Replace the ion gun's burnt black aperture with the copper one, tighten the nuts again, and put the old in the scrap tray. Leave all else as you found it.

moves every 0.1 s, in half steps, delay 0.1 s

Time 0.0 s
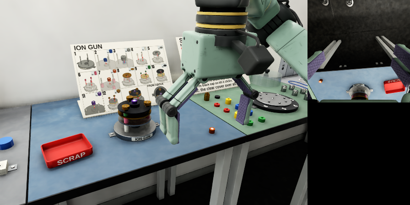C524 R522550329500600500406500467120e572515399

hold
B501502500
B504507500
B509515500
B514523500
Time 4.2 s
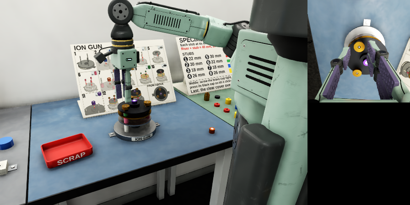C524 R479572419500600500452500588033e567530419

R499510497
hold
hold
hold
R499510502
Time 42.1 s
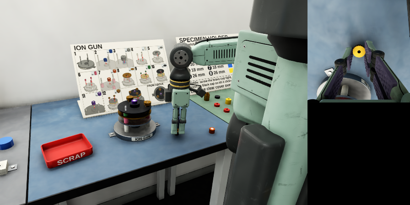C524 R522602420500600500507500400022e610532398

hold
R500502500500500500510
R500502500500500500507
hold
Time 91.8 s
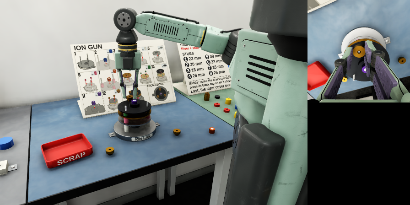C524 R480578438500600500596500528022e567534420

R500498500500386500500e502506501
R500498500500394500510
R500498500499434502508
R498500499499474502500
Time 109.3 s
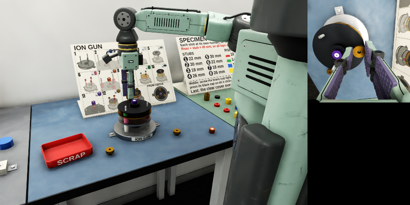C524 R481577438500600500472500596023e568524417

R500500500500500500500
hold
R500500500500492500500
R500500500500454500500
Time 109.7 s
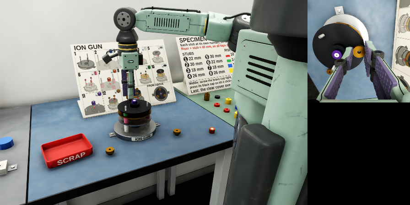C524 R481577438500600500470500595022e568524417

R500498500500414500500e501522507
R500498500500394500500
R500498500500390500500e501526509
R500498500499390502500
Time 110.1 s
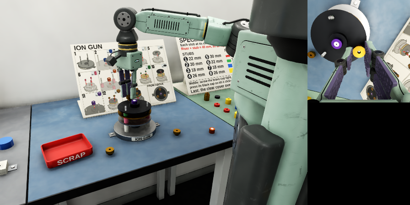C524 R481577438500600500415500553022e568530419

R500498500499390502500e497522507
R500498500500388500500
R500498500500388500500e493518506
R499498502500388500500e498496499
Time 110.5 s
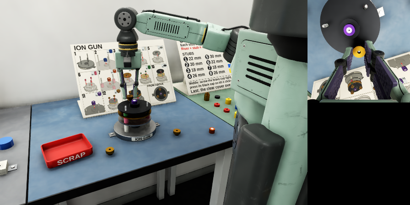C524 R481577438500600500403500474022e567535420

R500498500500390500500e501492498
R500498500500390500500
R500498500500390500500e497510503
R498498499500388500500e502488496
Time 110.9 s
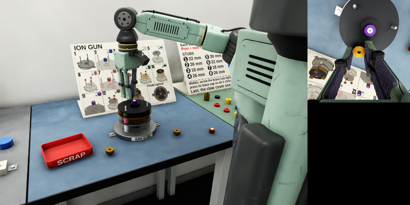C524 R481577438500600500452500412022e567535421

R498498499500390500500e499490497
R498498499500390500500
R498498499500390500500e501494498
R498498499499388502500e503488497
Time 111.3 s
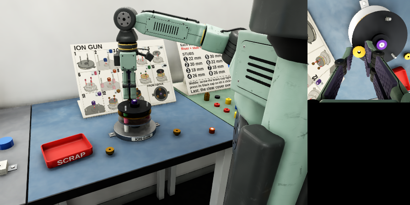C524 R481577438500600500531500405022e567534420

R498498499499388502500
R498498499500386500500e497510503
R498498499500386500500e502490496
R498498499500390500500e501494498
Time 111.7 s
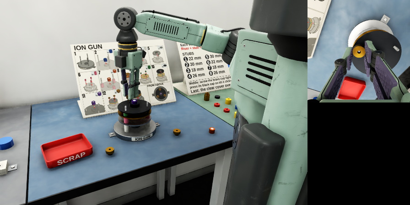C524 R480577438500600500591500458022e567534420

R498498499500390500500e499508502
R500498500500386500500e501494498
R501498498500388500500e503490497
R501498498500390500500
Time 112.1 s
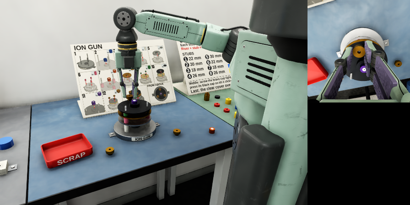C524 R480577438500600500593500537022e567533420

R500500500500390500500e498520506
R500502500500390500500
R500500500500396500500e498518504
R500498500500434500500
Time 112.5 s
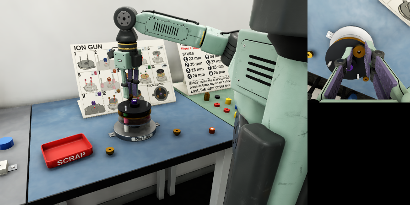C524 R480577438500600500538500592022e567538421

R500494500
hold
hold
hold
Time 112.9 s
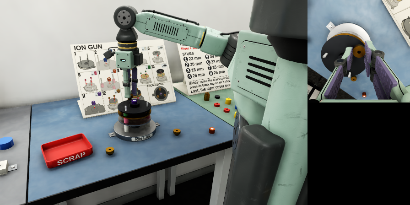C524 R480576438500600500529500596022e566538421

R500494500
R500488500
R500480500
R500476500500502500500
R498476499500512500500
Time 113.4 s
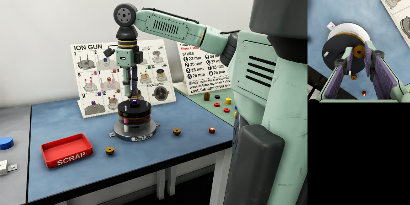C524 R481573438500600500529500596022e566536421

R491478496500528500500e493480497
R471484488500556500500e477474497
R448490478500580500500e458470497
R428496470500596500500e441470497
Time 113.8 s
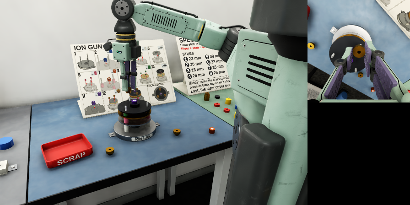C524 R476569436500600500556500583022e561531420

R421498466500604500500e432470495
R420500464499608502500e431470493
R422504465501610503500e435472490
R430514470502610501500e442480488
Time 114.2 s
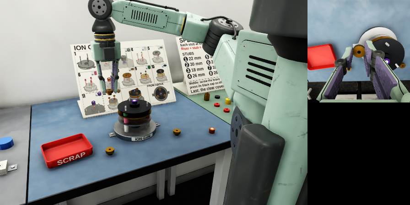C524 R460569429500600500598500521022e546525419

R441524475500610500500e450486490
R454540480499608502500e464494493
R465554485501612503500e474508500
R480568491502610501500e487534510
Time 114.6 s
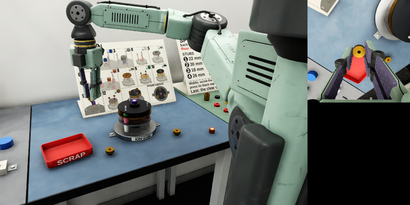C524 R449574424500600500589500454022e538523417

R491580496500610500500e495538513
R498582499499606502500e502526510
R501578498499598502500e504518506
R502562501500576500500e500516504
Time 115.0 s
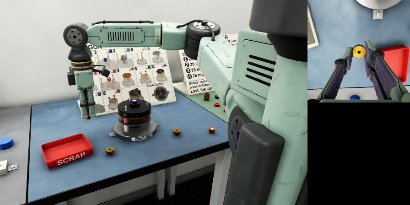C524 R446592423500600500520500402022e536530420

R500544500500554500500e501510503
R500526500500530500500
R500516500
R500510500
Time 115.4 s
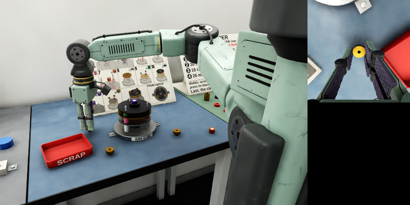C524 R446601423500600500486500401022e536532420

R500506500
R500502500
hold
hold
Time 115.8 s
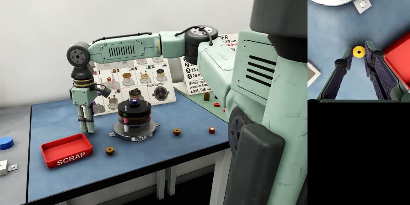C524 R446602423500600500486500401022e536533420

R500502500500500500510
R500502500500500500508
hold
hold
R500496500
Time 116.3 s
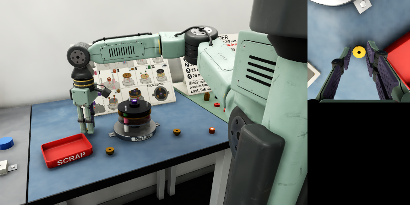C524 R446602423500600500486500401031e536533420

R500494500
R500492500
R500488500
R500480500500498500514
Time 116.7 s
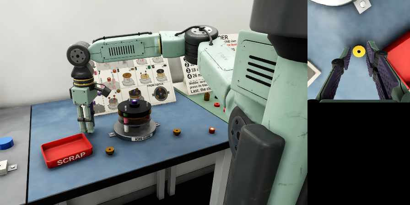C524 R446601423500600500486500401031e536532420

R500470500500492500500
R502448501500482500500e503476493
R502418501500472500500e505464489
R514398502500460500500e514458488
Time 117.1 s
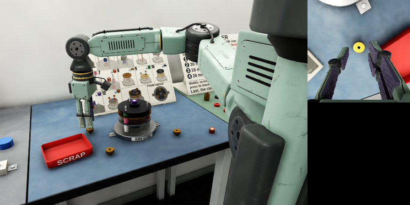C524 R446592423500600500495500400045e537527419

R538396503500450500500e534462491
R570420510500448500500e564474497
R599454514500450500500e591488501
R616484514499454497500e608502500
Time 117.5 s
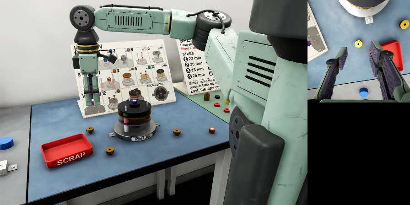C524 R454574424499600500526501403045e544522418

R621498517499456497500e614512496
R607508513498460499500e603520494
R589518511498464499500
R560528508499474497500
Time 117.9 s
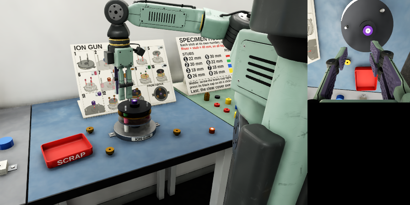C524 R480573427499600500558501418045e571525417

R525534502499488497500
R504532500
R500524500
R500512500500500500500
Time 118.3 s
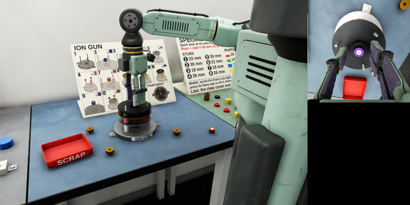C524 R485579428500600500565500424045e574529417

R500508500
R500506500500500500480
hold
hold
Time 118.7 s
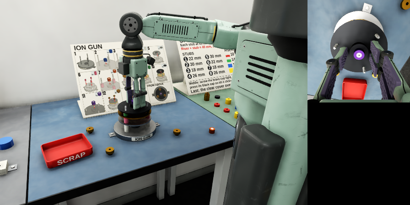C524 R485580428500600500565500424043e574530417

hold
hold
hold
hold
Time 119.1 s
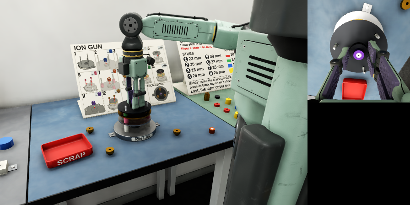C524 R485580428500600499565500424035e574530417

hold
hold
hold
R500498500
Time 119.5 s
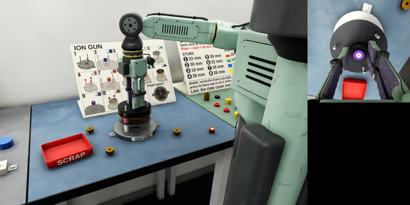C524 R485580428500600499565499424035e574530417

R500494500
R500488500
R500482500e500484496
R500472500
R500462500
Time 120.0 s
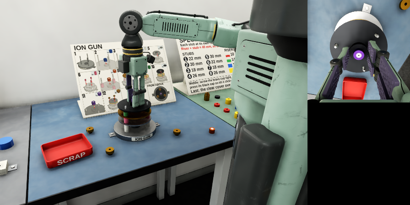C524 R485577428500600500565500424035e574528417

R492462499
R478468500
R448482500
R415490496e419490511
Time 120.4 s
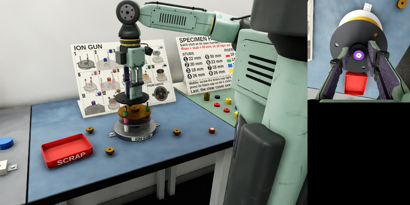C524 R480571428500600499565500424035e569525417

R394498494e398490509
R387496495e392494504
R387496495e392500500
R387498495e390502493
